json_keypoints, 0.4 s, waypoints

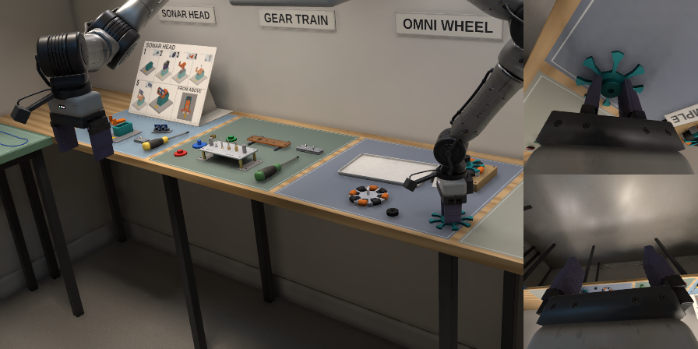R 630 -55 1204, 0 0 -100, 0 -100 0, 94. L -52 353 839, 0 0 -100, -83 -56 0, 29. Base. Camera 1293 938 1600, -69 -60 -39, -61 78 -11
{"right": {"points": [630.3, -55.3, 1324.1, 630.3, 1.6, 1204.1, 630.4, -112.4, 1204.1]}, "left": {"points": [-52.2, 353.2, 958.9, -72.6, 339.6, 838.9, -32.0, 366.9, 838.9]}, "base": [0.0, 0.0, 0.000]}

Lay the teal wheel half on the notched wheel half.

{"left": {"points": [-52.6, 342.6, 995.2, -68.1, 328.4, 875.2, -37.4, 356.9, 875.2]}}
